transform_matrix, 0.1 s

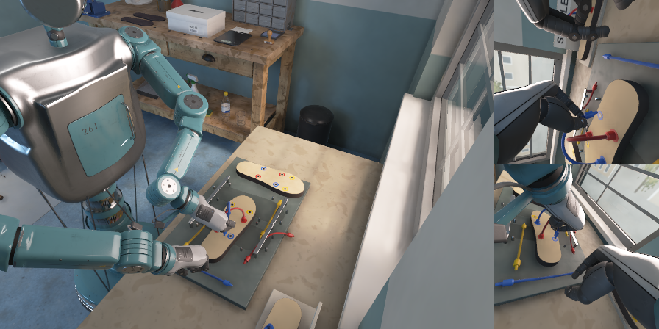R 547 -172 95, -11 11 -99, 71 71 0, 9, tips 15 30 124, 16 64 125, 6 43 74. L 555 -9 96, 13 58 -80, -99 12 -7, 0, tips 15 -37 125, 17 -53 126, 6 -44 67. Base. Camera 841 -498 817, -32 68 -65, 89 45 3
right matrix: -0.698 0.708 -0.108 0.547 0.699 0.706 0.109 -0.172 0.153 0.001 -0.988 0.095; gripper: 0.009; thumb: 0.015 0.030 0.124; index: 0.016 0.064 0.125; middle: 0.006 0.043 0.074
left matrix: -0.050 -0.991 0.128 0.555 -0.806 0.116 0.581 -0.009 -0.590 -0.074 -0.804 0.096; gripper: 0.000; thumb: 0.015 -0.037 0.125; index: 0.017 -0.053 0.126; middle: 0.006 -0.044 0.067
base: 0.000 0.000 0.000

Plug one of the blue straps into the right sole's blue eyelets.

right matrix: -0.698 0.708 -0.108 0.547 0.699 0.707 0.109 -0.172 0.153 0.001 -0.988 0.095; index: 0.015 0.064 0.125; middle: 0.006 0.044 0.074
left matrix: -0.109 -0.968 0.224 0.556 -0.721 0.233 0.652 -0.008 -0.684 -0.090 -0.724 0.097; thumb: 0.016 -0.046 0.123; index: 0.018 -0.045 0.124
